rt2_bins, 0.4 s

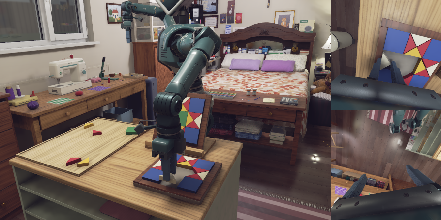R 343 -330 380, 0 0 -100, 0 100 0, 110. L 153 759 56, 0 0 -100, -50 -87 0, 27. Base. Camera 181 1415 461, -3 -95 -31, -100 4 -3

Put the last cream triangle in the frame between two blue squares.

0 128 128 128 128 128 128 0 127 127 120 128 128 128 207 128 128 128
